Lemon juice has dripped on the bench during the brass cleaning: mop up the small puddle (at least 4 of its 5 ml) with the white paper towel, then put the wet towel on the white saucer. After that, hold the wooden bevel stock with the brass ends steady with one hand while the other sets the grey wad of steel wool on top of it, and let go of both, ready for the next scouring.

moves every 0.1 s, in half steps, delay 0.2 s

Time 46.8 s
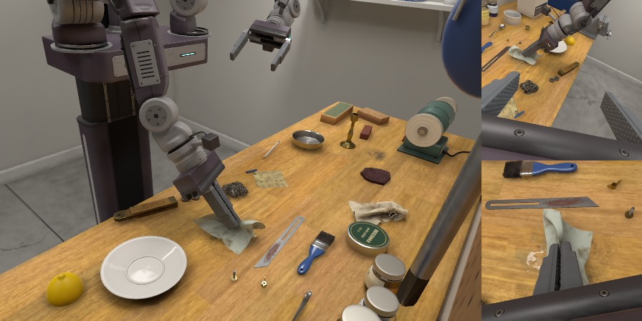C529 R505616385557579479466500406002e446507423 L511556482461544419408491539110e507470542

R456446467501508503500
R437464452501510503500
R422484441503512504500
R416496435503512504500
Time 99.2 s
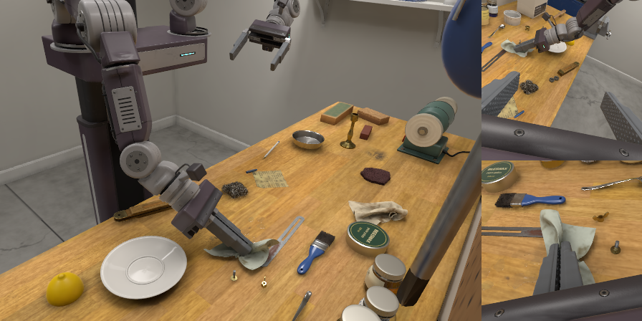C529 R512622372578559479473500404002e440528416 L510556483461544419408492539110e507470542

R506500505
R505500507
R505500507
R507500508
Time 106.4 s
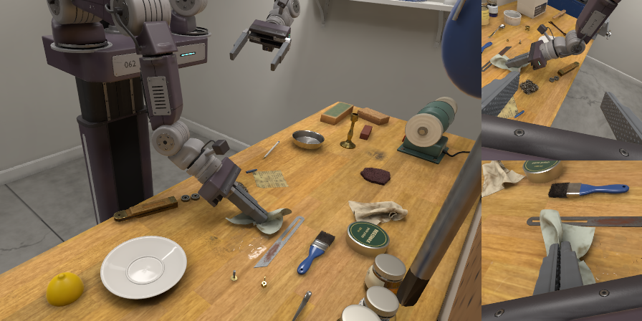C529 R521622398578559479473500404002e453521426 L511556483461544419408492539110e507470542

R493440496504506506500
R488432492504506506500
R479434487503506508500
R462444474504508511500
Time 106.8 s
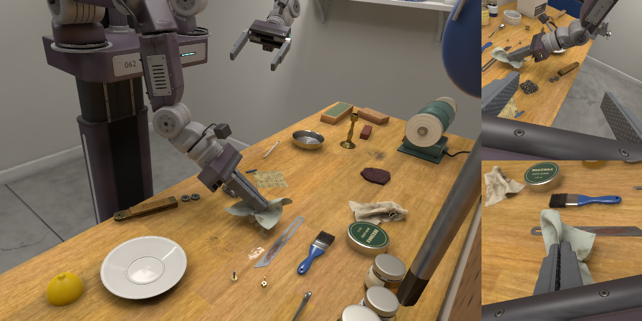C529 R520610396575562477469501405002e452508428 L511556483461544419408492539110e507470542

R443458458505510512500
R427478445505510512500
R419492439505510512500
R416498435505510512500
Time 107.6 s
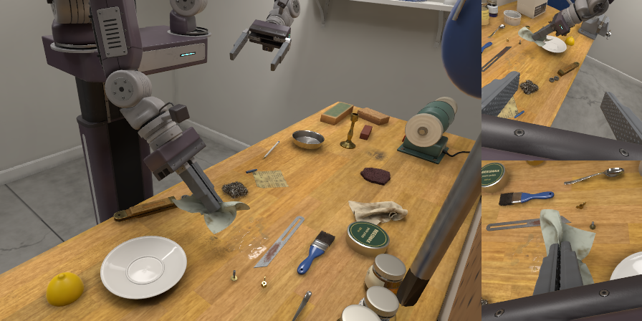C529 R491602375560575472457501410002e434494420 L511556483461544419408492539110e507470542

R416502440504510511500
R422506445504510511500
R436512454502508510500
R454512468501506507500
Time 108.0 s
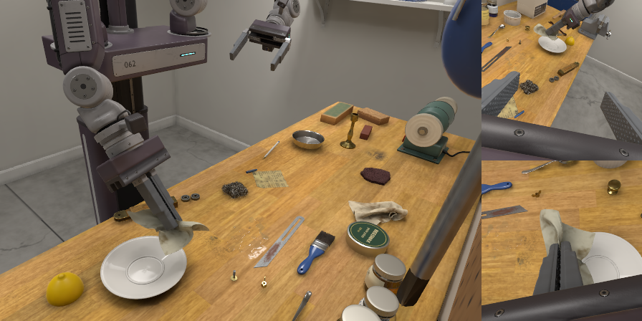C529 R475602363553580471451501413002e427495416 L510556483461544419408492539110e507470542

R471508481502504505500
R488504492
hold
hold
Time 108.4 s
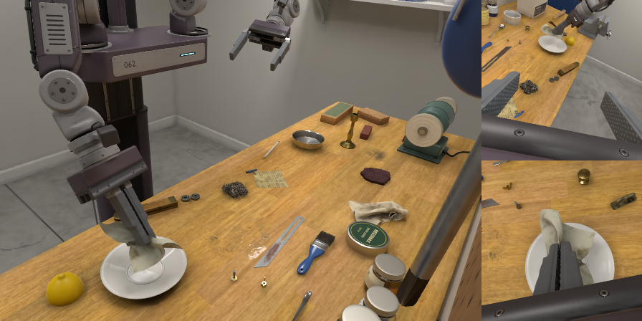C529 R467605357548583471448500414002e422497413 L510556482461544419408492539110e507470542

hold
hold
R498506504
R498518504
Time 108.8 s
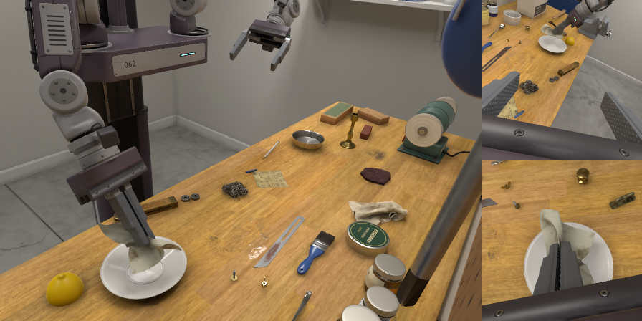C529 R467605356548583471448500415002e422497412 L510556482461544419408492539110e507470542

R498532504
R496542504
R496546504498502499500
R496544503
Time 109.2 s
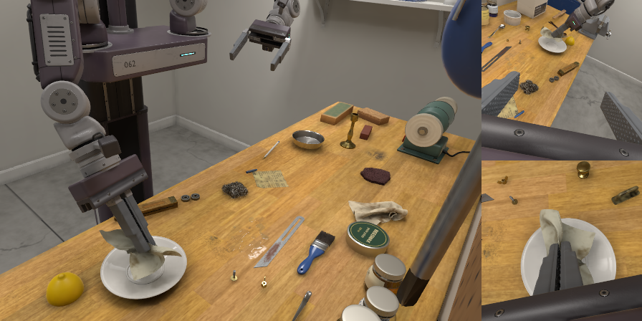C529 R467612357548583471448500414002e422502411 L510556482461544419408492539110e507470542

R498534504
R498524504500500500530
R498510504
hold
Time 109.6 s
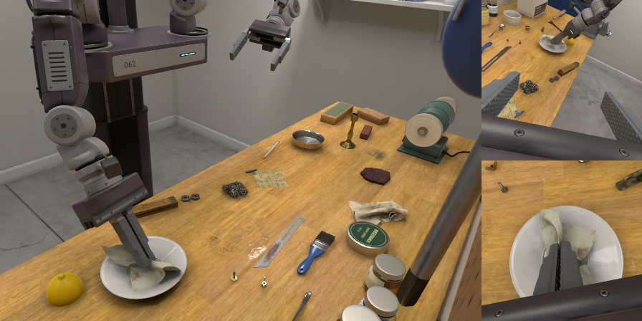C529 R466619357548583470448500415002e423508409 L510556482461544419408492539110e507470542

hold
hold
hold
R499492502500496500500 L498504495501500498500
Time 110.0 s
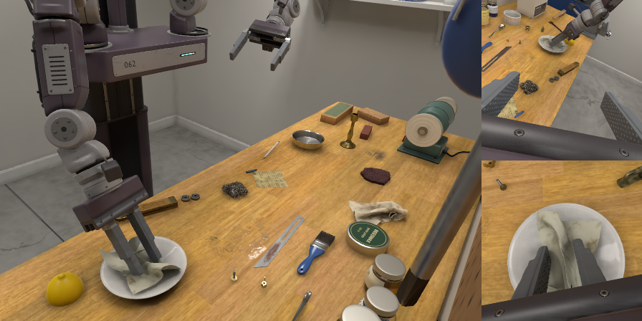C529 R466620357548583470448500415032e423509409 L510556482461544419408492539110e507470542

R499482502500490500500 L497512487504500497497
R501466503500484500500 L495524475506500496500
R500452504500476500500 L493536461510502494493
R500444509500468500500 L490548448511502492500
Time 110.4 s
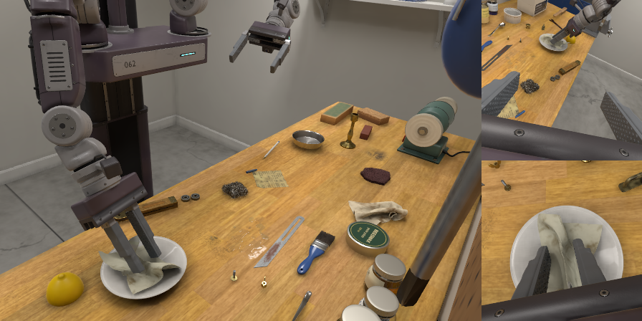C529 R466618358549583473452500412032e422508409 L510558480462546420408492539107e507471541

R495442513500466500500 L490556439514502489496
R489452521499464502500 L490562435514500489500
R482466531501462503504 L490562435514500489497
R473482545502462501500 L492560436515500488500
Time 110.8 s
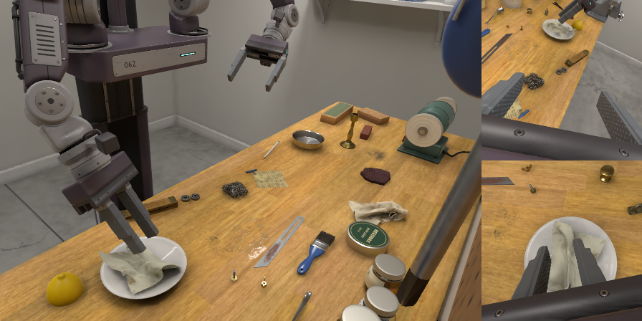C529 R466605360554583486476499403032e418500410 L508571466463556426409494540099e508475528

R466494554502464501507 L492560436517500488496
R461502559500464500500 L490560435517500488500
R459508562500462500503 L490560435515502488496
R459510564501462503500 L492560436514502489500
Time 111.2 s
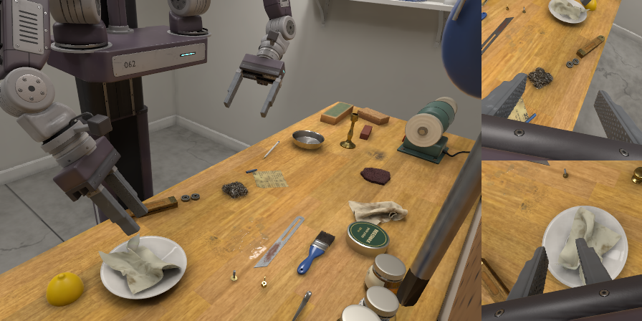C529 R459604370555583501503499400039e413498410 L507584452467567434409496541092e506481514

R459508564501464503503 L492560436514500489497
R459508564502464501500 L492558436515500488500
R459508562502462501500 L494556436515500488497
R462508557501466503500 L495550444512500490500
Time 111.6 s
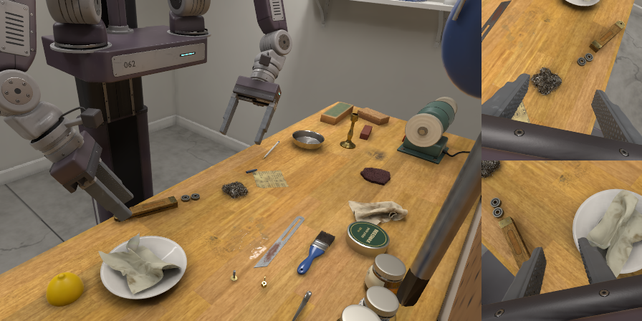C529 R450606383552584515529499404045e409497410 L505597438471577443409498542085e502490501

R468506551499470502503 L496542455509500491500
R478504538500478500500 L497528470505500494500
R487502525502486501500 L500514482504500496500
R493500514 L501506494
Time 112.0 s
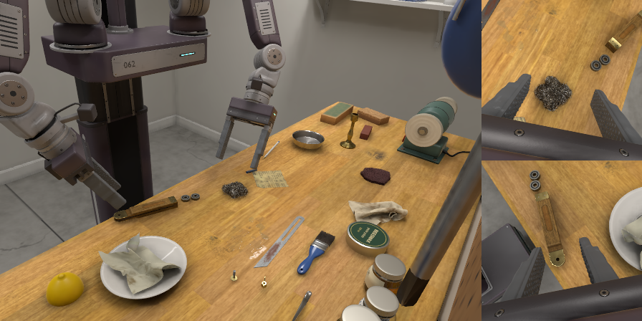C529 R443607392547585525547499412048e408496410 L503606428475582449410499543082e499498494

hold
hold
hold
hold
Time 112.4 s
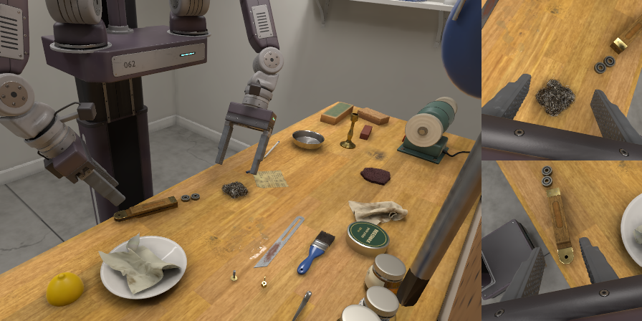C529 R442608394546585527551500414048e407496410 L503608426476583450410500543082e498500492

hold
R501498503 L499496506
hold
hold
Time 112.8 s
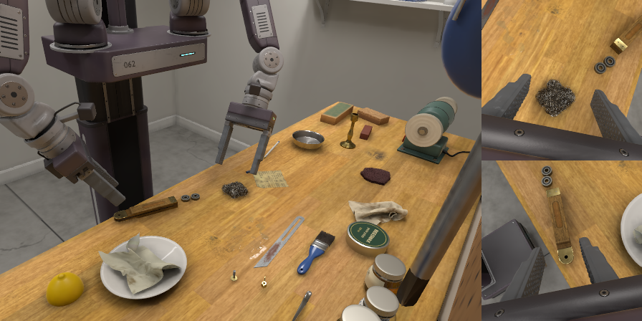C529 R442608394546584527551500414048e407496410 L503608426476583450410500543082e498500492

hold
R504506506 L500508500
R507518508 L499520497
R512534508 L498538495
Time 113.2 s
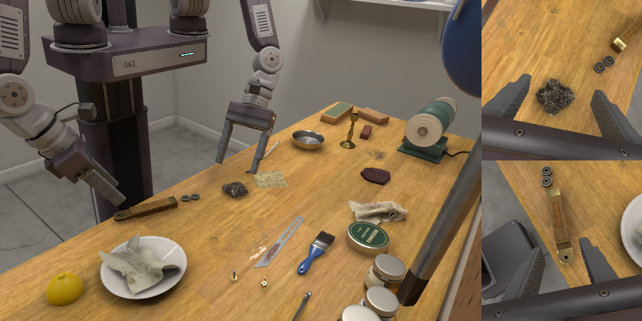C529 R443608394546584527551500414048e408497410 L503608426476583450410500543082e498500492

R513546509497500501500 L499550493
R509548509 L499550497
R504542506 L500542500
R500530504 L501530503
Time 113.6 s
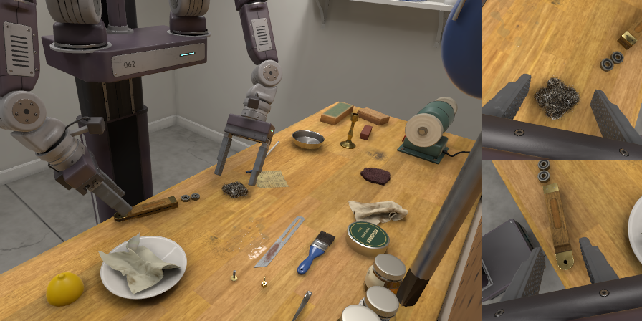C529 R445616395546585527551500414048e409501408 L503617425476583450410500543082e499507491

R500518504 L501520503
R499506502
R499500502 L500502504
hold
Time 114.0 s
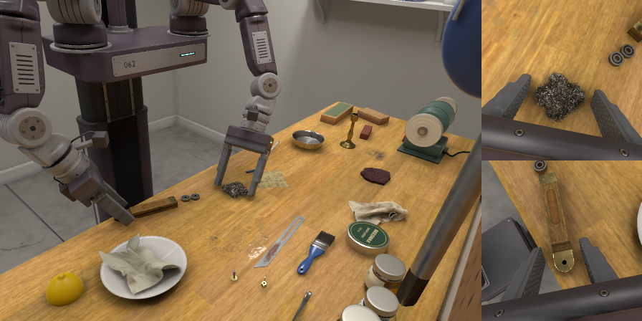C529 R445622396546585527551500414048e410507406 L503623425476583450410500543082e499513489

R501498503500500500471 L498498504497500501460
L499498502497500501460
L501498503500500500460
L501498503500500500460
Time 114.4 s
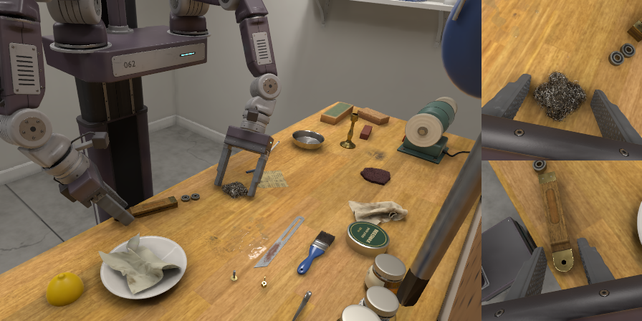C529 R445622396546585527551500414028e410508406 L503623425476583449410500543082e499514489

R498498504 L498498504500500500490
R498498504500500500493 L498498504500500500490
L498498504500500500490
L499498502500500500490
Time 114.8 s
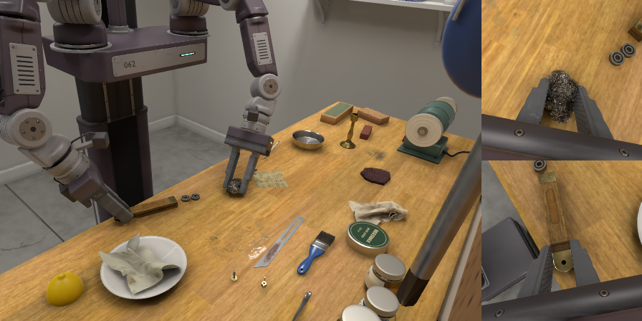C529 R445622396546585527551500414025e410508406 L503623425476583449410500543034e499514489

L501498503500500500490
L501498503500500500490
L498498504500500500491
L498498504
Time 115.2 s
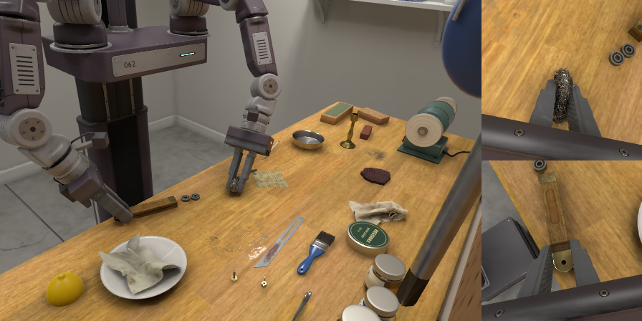C529 R445622396546585527551500414025e410508406 L503623425476583450410500543017e499514489

hold
hold
L499488502500500500497
L498476504498502499497
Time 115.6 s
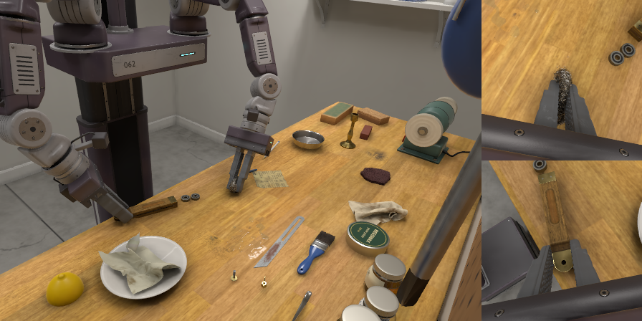C529 R445622396546585527551500414025e410508406 L503623425476583450410500543010e499514489

L495454502498508499500
L487440495499512502500
L456452480499514502500
L427474467499516502500
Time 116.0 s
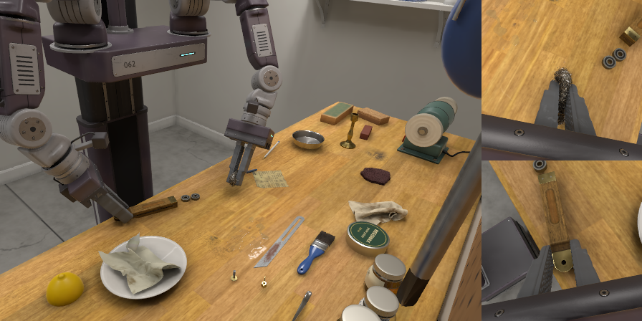C529 R445622396546585527551500414025e410508406 L503616424474583450411501546010e499510490

L411490459499516502500
L408498456497514501500
L409502458497514501500
L409504458497514501500
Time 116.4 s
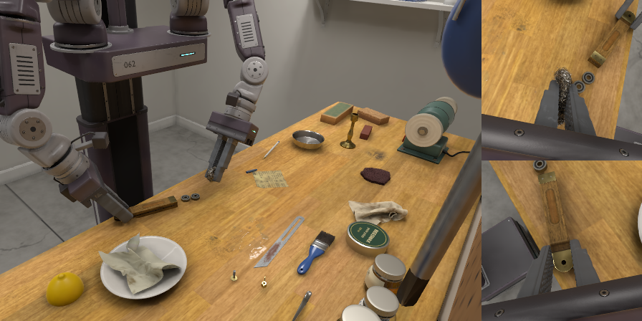C529 R445622396546585527551500414025e410508406 L485612415468582453418500557010e489507485

L409502458497514501500
L412502458499514502500
L421502462499514502500
L432502470497512501500
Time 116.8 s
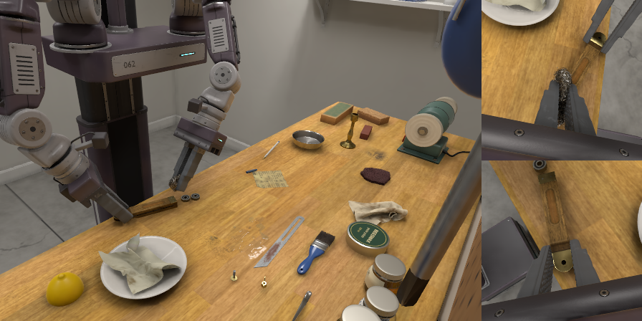C529 R445622396546585527551500414025e410508406 L466613406463582456424500565010e479512480

L454500481497508501500
L472498488
L487498495
hold
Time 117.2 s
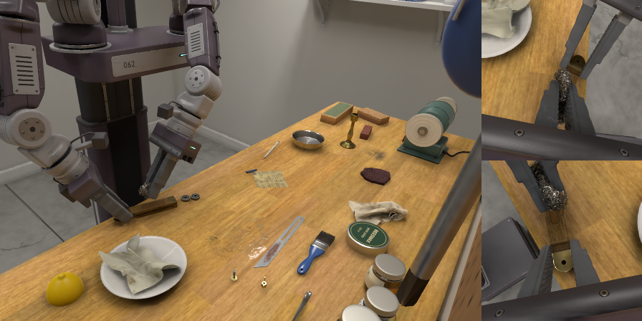C529 R445622396546585527551500414025e410507406 L455613401460582458428500570010e474517478

hold
hold
hold
L501506503
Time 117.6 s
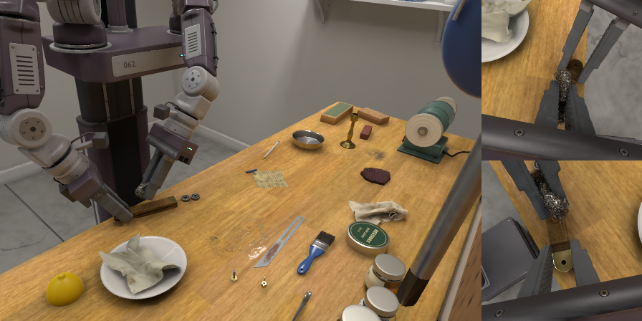C529 R445622396546585527551500414025e410507406 L454613400460581458428500569010e473517478

L501516503499502502500
L500524504
L500522504500502500540
L500512504500500500540
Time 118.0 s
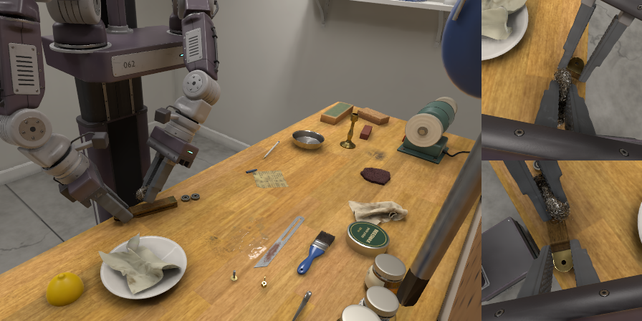C529 R445622396546585527551500414025e410508406 L455616400459581458429500570010e473521478

L500502504498500499540
L500498504498500499540
L498498504500500500526
L499498502
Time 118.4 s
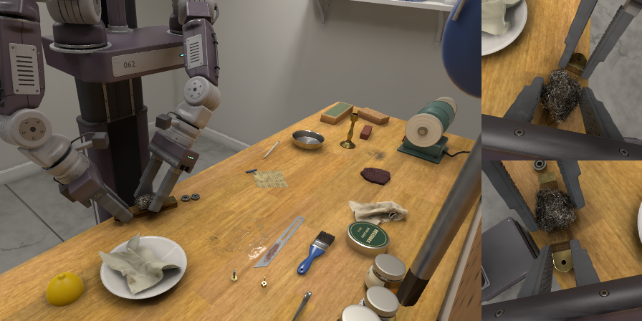C529 R445622396546585527551500414025e410508406 L455618400459581458429500570058e473523478

hold
hold
L500488504
R501498503500500500523 L500476504
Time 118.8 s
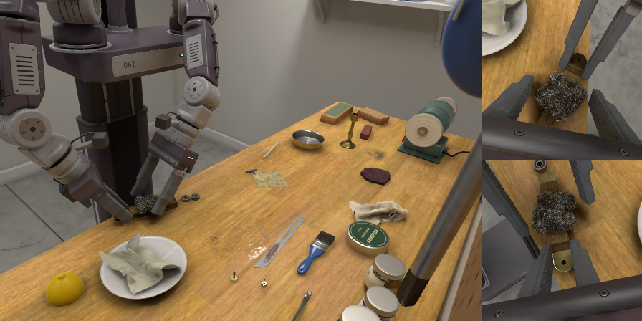C529 R445622396546585527551500414025e410508406 L455618400459581458429500570076e473523478

L500458504
L503442508
L515432528
R498496504 L526434547
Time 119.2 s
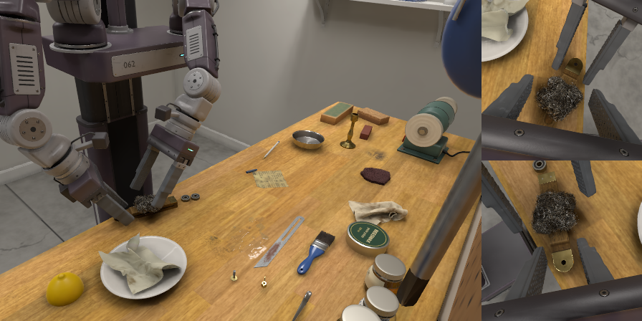C529 R445622396546585527551500414048e410508406 L455610401459581458429500570076e473515478

R498488504 L531444554
R501478503 L529458553
R501462503 L520474539
R496446503500500500506 L512484526
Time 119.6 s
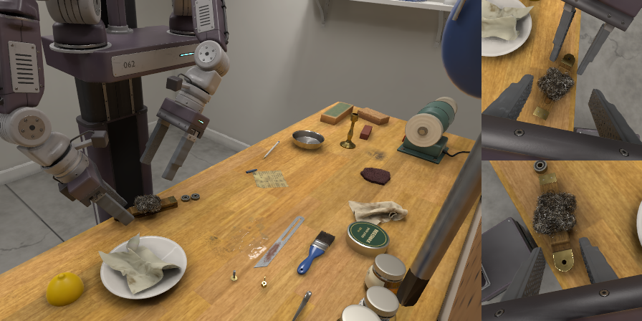C529 R445620396546585527551500414048e410506407 L461599410459581458429500570076e477499483

R478436500 L506492514
R461432498500500500511
R453442499
R453456499
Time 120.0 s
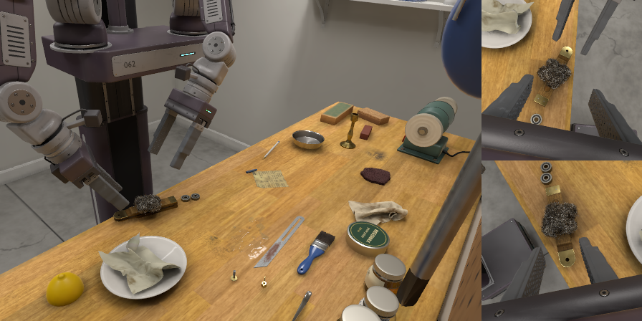C529 R441608395546585526551500414059e407495410 L463597413459581458429500570076e478496485

R466472501
R479484501
R492492503
R497496501
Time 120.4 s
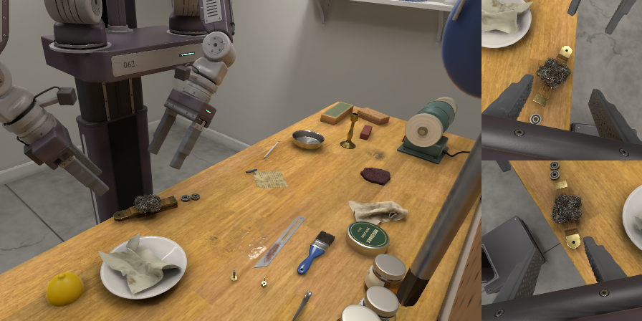C529 R433601394546585527551500414059e402490412 L462597413459581458429500570076e478496485

hold
L498498504
R500498504
hold
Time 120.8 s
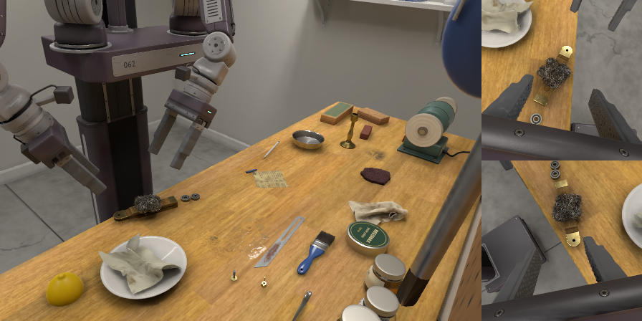C529 R433601394546585527551500414059e401490412 L463597413459581458429500570076e478496485

hold
hold
hold
hold
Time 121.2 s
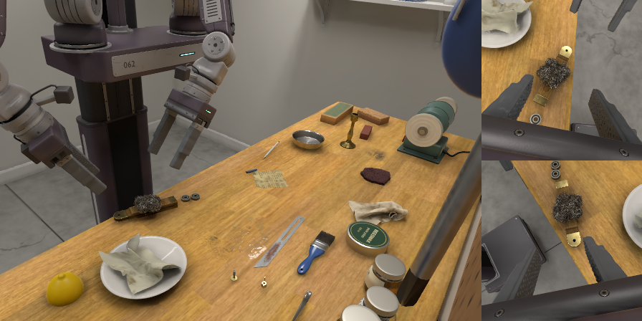C529 R433601394546585527551500414059e402490412 L462597413459581458429500570076e478496485

hold
hold
hold
hold
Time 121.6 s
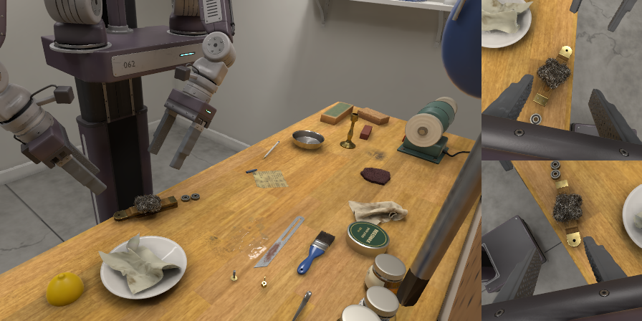C529 R433601394546585527551500414059e402490412 L462597413459581458429500570076e478496485

hold
hold
hold
hold
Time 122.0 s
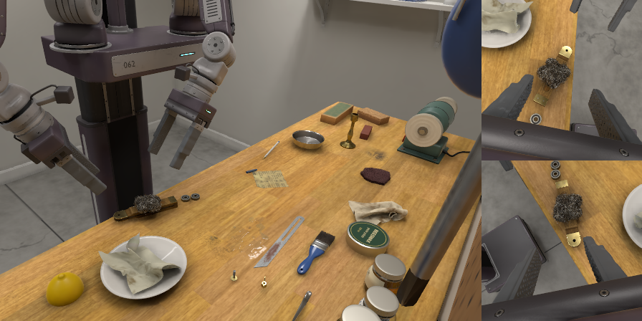C529 R433601394546585527551500414059e402490412 L462597413459581458429500570076e478496485

hold
hold
hold
hold
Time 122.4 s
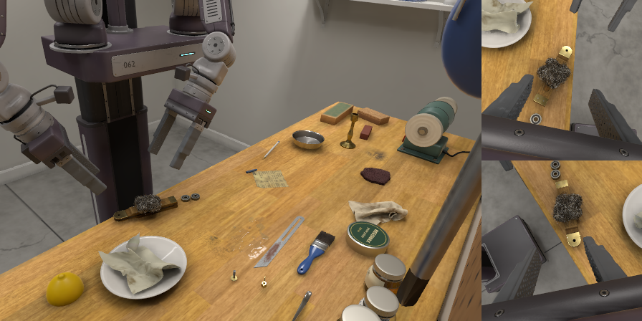C529 R433601394546585527551500414059e402490412 L462597413459581458429500570076e478496485

done
